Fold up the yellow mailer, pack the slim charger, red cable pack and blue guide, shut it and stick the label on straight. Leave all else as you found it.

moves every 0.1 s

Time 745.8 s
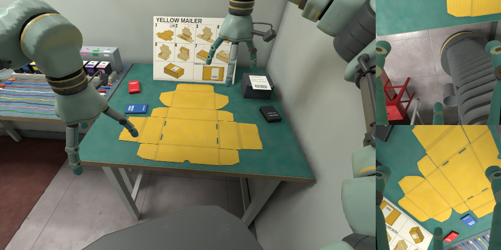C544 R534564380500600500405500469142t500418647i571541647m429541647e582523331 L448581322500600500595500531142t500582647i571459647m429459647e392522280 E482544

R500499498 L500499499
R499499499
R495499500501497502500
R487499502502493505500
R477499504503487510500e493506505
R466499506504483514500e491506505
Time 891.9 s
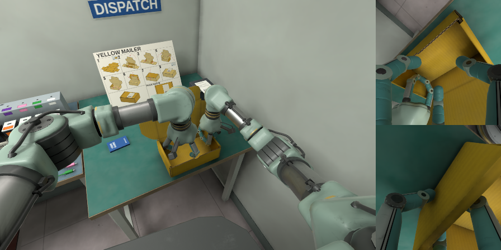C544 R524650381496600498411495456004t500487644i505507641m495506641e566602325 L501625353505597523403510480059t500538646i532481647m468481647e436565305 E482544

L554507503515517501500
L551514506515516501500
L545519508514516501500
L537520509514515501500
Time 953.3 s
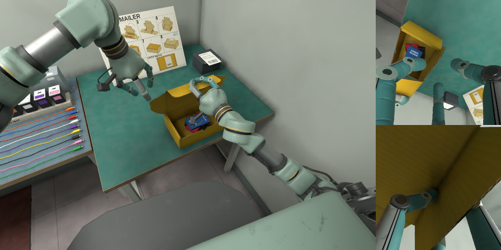C552 R508600377451499587500400499000t500490646i505504645m493505644e591624287 L467594359522597514402521503043t500530647i526485647m474486646e409555299 E481552

hold
hold
R496496504490500495500t500510495i491492494m508494495e505482529
R492494509480500489500t500502499i498498499m502499499e509459558
R491491512470500483500t500499500i501501500m499501500e510437581
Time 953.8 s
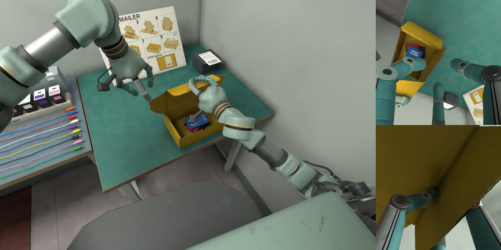C552 R507600378451508587497400507002t500489646i505504646m493505645e592620294 L467594359521597514402521503043t500530647i526485647m474486646e409555299 E481552

R493491511466500480500t500498500i502501500m498501500e504425585
R496490507464500479500t500498499i503502499m497501499e493426577
R498489503465500479500t500495500i506503500m495502500
R501482497469499481500t500485500i517509500m485508501
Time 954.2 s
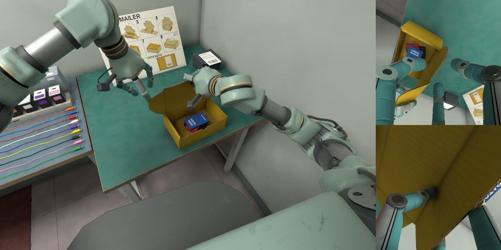C552 R505599381457548576478412542009t500485646i508506645m490507644e592599318 L467594359522597514402521503043t500530647i526485647m474486646e409555299 E481552

R503474489477499485500t500485501i518509501m480511502
R507467482483499490500t500489500m486507501
R510463475487499492500m494503501
R515465475490495492500
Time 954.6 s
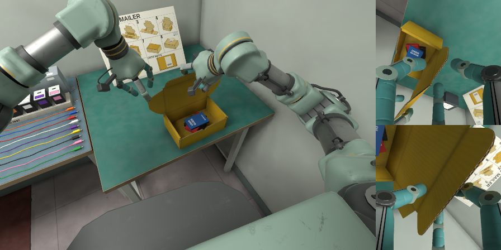C552 R508591377464569563466428560044t500470646i525515646m473515646e589583328 L467594359522597514402521503043t500530647i526485647m474486646e409555299 E481552

R520473479493486490500
R526482489496477489500
R531490500499471490500
R534493508500469490500e528500484
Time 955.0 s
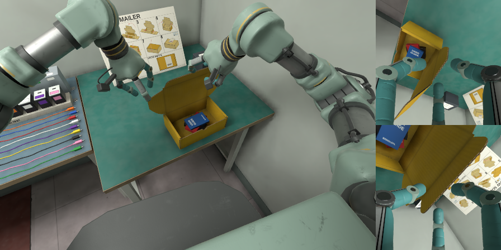C552 R515584373462576552447436556045t500470646i526515646m473515647e596574328 L467594359522597514402521503043t500530647i526485647m474486646e409555299 E481552

R536495513501469491500
R536496516502469491500
R537496519503468491500
R539496522503468491500
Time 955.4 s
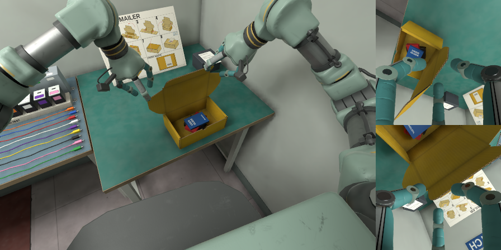C552 R526583377454580538426442534045t500470646i526515646m473515647e603574323 L467594359522597514402521503043t500530647i526485647m474486646e409555299 E481552

R540496524503468491500
R538497523503468491500
R531497520503468491500e488492511
R526498517503468491500e482492515
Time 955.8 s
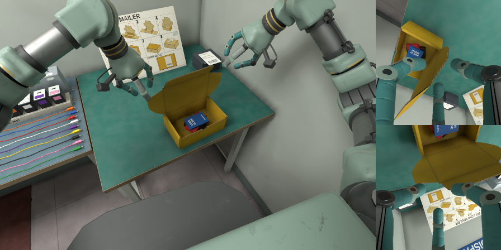C552 R538583384451584524414449504045t500470646i526515646m473515647e604571324 L467594359521597514402521503043t500530647i526485647m474486646e409555299 E481552

R522497516503468490500
R517499515503469490500
R509501513503470490500
R502504511503470491500
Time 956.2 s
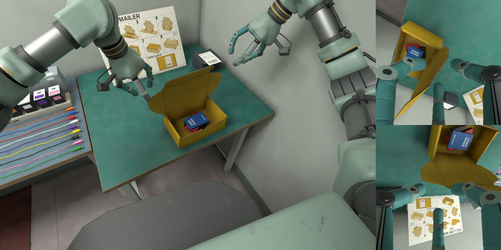C552 R544583389454588510413458473045t500470646i526515646m473515647e598567329 L467594359522597514402521503043t500530647i526485647m474486646e409555299 E481552

R498505510502470491500
R494507512502471491500
R490511514502471491500
R486514516503471491500e455486520
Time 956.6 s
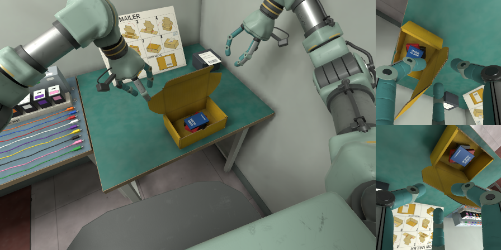C552 R543586393461592498423466446045t500470646i526515646m473515647e588563335 L467594359521597514402521503043t500530647i526485647m474486646e409555299 E481552

R484516517503471491500e453482519
R482517517503471491500
R480517518503471491500
R481515514502476493500
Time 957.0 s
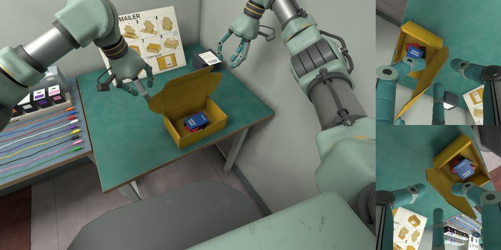C552 R539592399472595490441474423045t500470646i526515646m473515647e573558340 L467594359521597514402521503043t500530647i526485647m474486646e409554299 E481552

R486510508501484495500
R493504501501492497500
hold
hold
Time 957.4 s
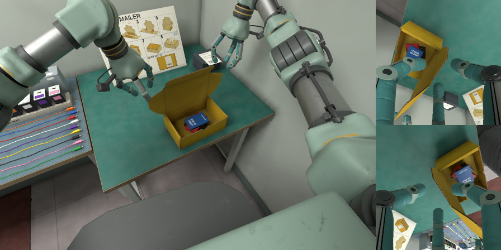C552 R536595402478597487452477415045t500470646i526515646m473515647e564555342 L467594358522597514402521503043t500530647i526485647m474486646e410554299 E481552

R500498496
hold
R497501497502500501500t500504500i496498500m504498500 L500504504501499500500t500495500i495502500m504502500
R494507498504499502500 L503512514502498501500
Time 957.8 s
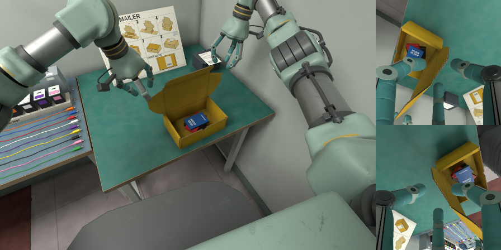C552 R535595402478597487452478415043t500471646i526515646m474515647e564556342 L467594359521597514402521503042t500529647i525486647m475486646e409555299 E481552

R492515497504498502500t500504500i496498500m504498500 L507521520503497501500t500495500i495503500
R491522496503498502500t500504500i496498500m504497500 L510527519t500495500i495503500m504502500
R491526495t500504500i496498500m504497500 L509529513t500495500i496503500
R490528494t500504500i496497500m504497500 L508529507t500495500i495503500m504502500
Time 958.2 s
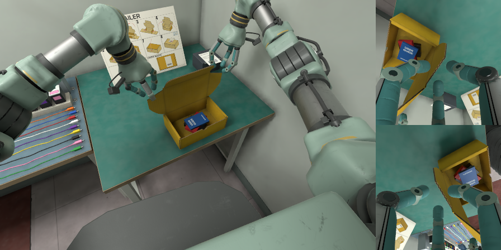C552 R533601402476597490454480414032t500476646i521512646m479512647e565562341 L470602365520597517402520501029t500522647i519489647m480488646e415560301 E481552

R491524494t500504500i496497500m505498500 L505524503t500495500i495503500m504502500
R493516494t500504500i496497500m505498500 L503517500t500495500i495503500m504502500
R497508495t500504500i496498500m505498500 Lt500495500i495503500m504502500
Rt500504500i496498500m504497500 Lt500495500i495503500m504502500
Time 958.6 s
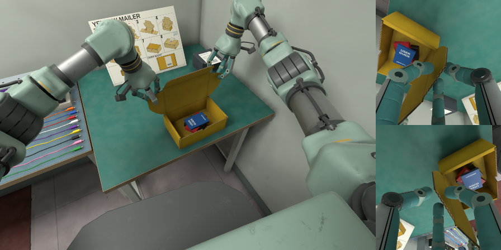C552 R531608401476597490454480413021t500481646i516509646m484509647e565567340 L471609366520596517402520501017t500515647i513492647m484491646e417564301 E481552

R500500497t500504500i496498500m504497500 L500500499t500495500i495503500m504502500
Rt500504500i496498500m505497500 Lt500495500i495503500m504502500
Rt500504500i496497500m505497500 Lt500500499i495503499m504503500
Rt500504500i496497500m505497500 Li499501499m504503500
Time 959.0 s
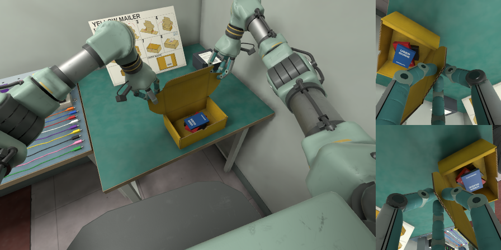C552 R531609401476596490454480413010t500486646i512507647m489506647e565567340 L471609366520596517402520501008t500511647i509495648m488493647e417564301 E481552

Rt500504500i496497500m505497500 Lt500501500m504503500
Rt500504501i499500500m505497500 Lm505502500
R500498495500508501500t500504500m505498499 L501499496500493500500m506502499
R502498492501521502500t500501500i497499499m503499499 L503499494502480499500t500501500m506503499
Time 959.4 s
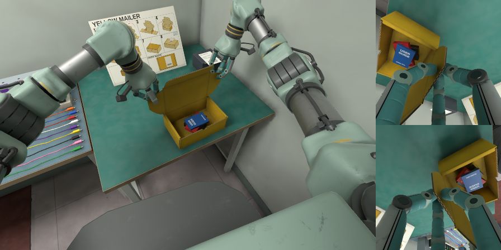C552 R531609401475596491453480414004t500491647i511506647m493503648e566567340 L471609366520596517402520500006t500513647i510495647m491496648e417564301 E481552

R504499487501534503500t500507496i488493494m511494493 L507499491503467499500t500495498i493503497m507503496
R505499481501541504500t500513492i479488487m519489486 L511499487504459499500t500488494i484508491m515508490
R505500476501544504500t500518488i474486481m524486480 L515500484504456498500t500481490i477513484m521511483
R505500474500545505500m523487481 L518500483504455498500t500482489i475512482m521511483
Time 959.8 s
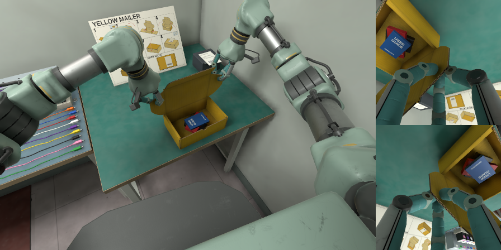C552 R533609397471596503424479438000t500492646i510504647m496502646e580574335 L474609364512596527409521464001t500510646i510497646m495499645e415562300 E481552

R501500474500544505500 L518500484504456497500
R498500477500543506500m522488482 L518501485504457497500e518490508
R494500479500541506500 L517500488505459497500i476511483
R491501481500539506500e514510489 L517501491505461497500
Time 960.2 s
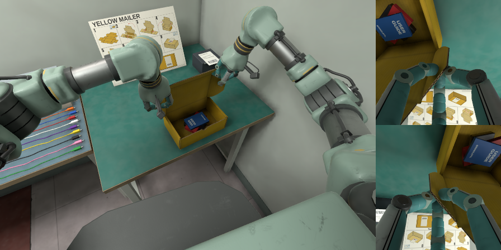C552 R533609391471594517406475479000t500491646i509503646m496501646e591578329 L478610360500594534435526428000t500509645i509497646m495500644e418559302 E481552

R489500482500538506500 L517500495505463498500
R488500483500537506500 L518500498504464497500
R488500483500536506500 L519500500504464497500
R487500483500536506500 L520500502505464497500
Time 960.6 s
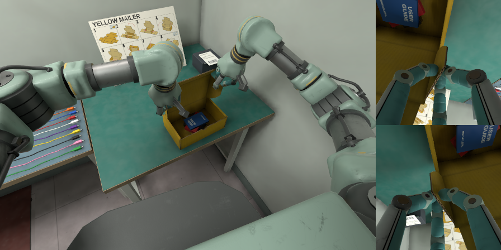C552 R531610387474593528406470513000t500492646i509503646m495501646e595580326 L482610359490593536464531412000t500509645i508497646m494500645e427554305 E481552

R489500486500530505500 L518500502504470498500
R492499490500520503500 L512499502503480499500
Ri477487483 L507499500m522508484
Li478513484
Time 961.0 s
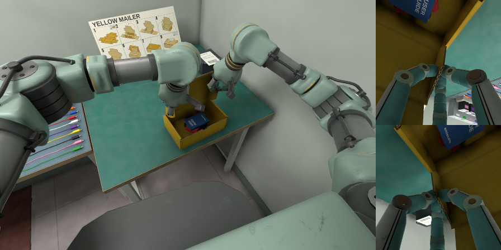C552 R528611383479591535416465541000t500492646i508504646m494500646e596580326 L487611360480591535494535406000t500509645i507496646m494501645e436551307 E481552

R497498499500501500500
hold
Rm524490482
hold
Lm523507484
R500499497502499501500 L503500496502500500500
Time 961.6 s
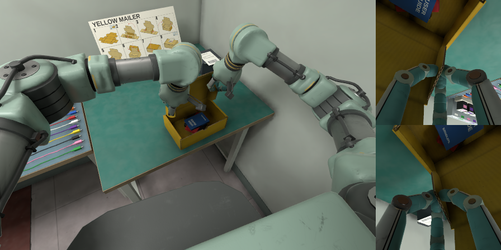C552 R528611383479591535417465542000t500492646i508504646m494500646e596580326 L487611360480591535495535407000t500509645i507496646m494500645e436551307 E481552

R502502492505499503500 L506503492505500502500i479513483
R504505488509498505500 L509506487509500505500
R506508486511498506500i478486483 L510508484511500507500
R506509486512498507500 L511509483512500507500
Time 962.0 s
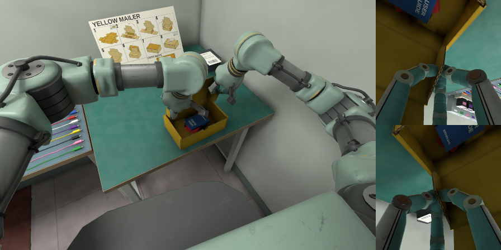C552 R529612381475588541418459539000t500492646i508504646m494500646e601583322 L489613358475587542494542409000t500509645i507496646m494500645e438550308 E481552

R506510487513498507500e521522472 L510510484512500507500i479514484
R506510488513498507500 L509511485512500507500
R506511489513499507500 L507512486512500507500
R506511490512499507500m525491482 L507512487512500507500
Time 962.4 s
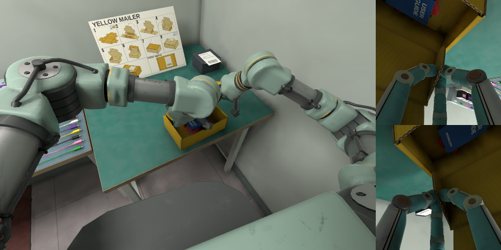C552 R531615378469580551421449533000t500492646i508504646m494500646e608588313 L490615355469580552491552415000t500509645i507496646m494500645e443550308 E481552

R506511490512499507500 L506513488511500507500e520511500
R505511491511499506500 L505513489511501507500
R505511492511500506500 L504513489510501506500m523507484
R504510494509500505500 L503511491508501505500
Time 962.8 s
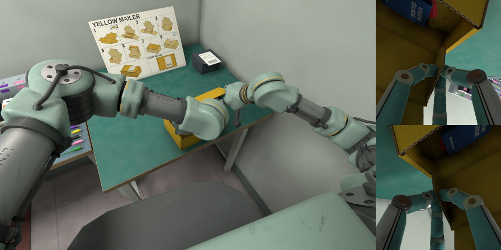C552 R533619375462570561425438525000t500492646i508504646m494500646e613592304 L492619352463569562487562423000t500509645i508496646m494500645e448552309 E481552

R503507496507500503500 L503509493506500504500
R502503497505499502500 L502505495
R500501499
Li480515484
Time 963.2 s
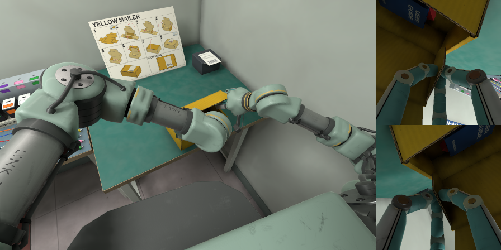C552 R534621375460564565428434521000t500492646i508504646m495500646e616594299 L492621351461564566485566427000t500509645i508496646m494500645e452554309 E481552

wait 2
Rt500513493i483489488m519493487 Lm523507484
Rt500505498i494496497m507497497
R500498499t500499500i501500500m499500500
Rt500498500i502501500m498501500
Rt500498499i502502499m498502499
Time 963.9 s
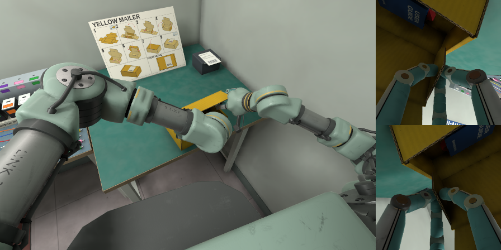C552 R534621375460564565428434520004t500489647i510504647m493500646e616594299 L492621350461564566485566427000t500509645i508497646m494500645e452554309 E481552

Rt500497499i503502499m497503499
Rt500489500i509506500m486511500
Rt500479500i516510501m477518500
Rt500472499i521513500m469523498
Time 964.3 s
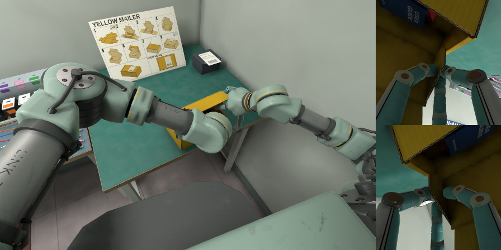C552 R534621375460564565428434520027t500477646i518510646m481509646e616594299 L492621350461564566485566426000t500509645i508497646m494500645e452554308 E481552

Rt500463497i524515500m473518499
Rt500471499i525515500m478513500
Rt500482501i520512500m485508501
Rt500495502
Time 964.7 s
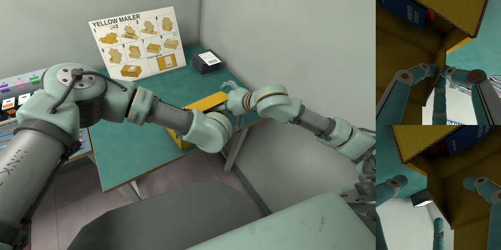C552 R534621375460564565428434520097t500440645i546527647m452528646e616594299 L492622350461564566485566426000t500509645i508497646m494500645e452554309 E481552

Rm496502501
Lm523506484
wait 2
R499498498
R500497497
R501496495
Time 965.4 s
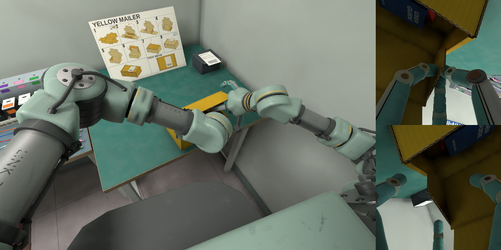C552 R534621375460564565428434520104t500440647i552530647m448530647e616594299 L492622350461564566485566426000t500509645i508497646m494500645e452554309 E481552

R503493493
R506488488 Li480515484
R509482482
R512479479
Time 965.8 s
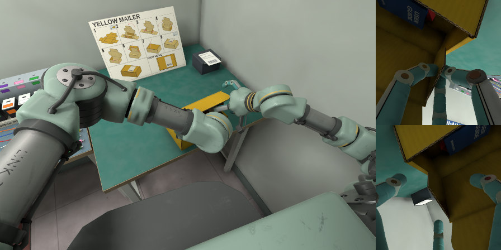C552 R535618372460564565428434520104t500440647i552530647m448530647e619591298 L492622350461564566485566426000t500509645i508497646m494500645e452554309 E481552

R513479479
R518482488
R524487498498501499500
R536491513490506497500
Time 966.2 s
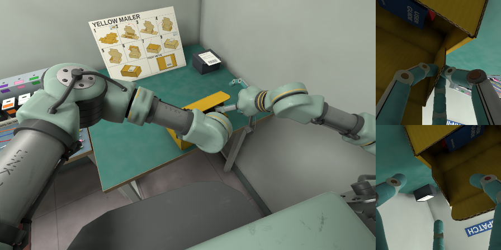C552 R541613368460564565428434520104t500440647i552530647m448530647e625583295 L492622350461564566485566426000t500509645i508497646m494500645e452554309 E481552

R545493525481511495500
R548493531473515493500
R543491530470516492500
R525481523471514491500
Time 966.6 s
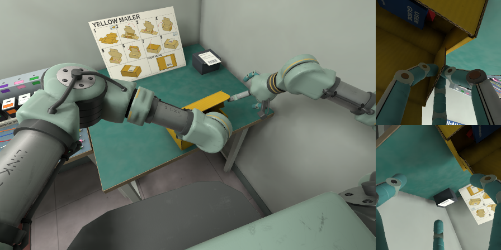C552 R555612376473580553428446544104t500440647i552530647m448530647e625575301 L492622350461564566485566426000t500509645i508497646m494500645e452554309 E481552

R506469517474511490500 Lm524506484
R489455515476509489500
R480445516478508488500
R475446516479507487500
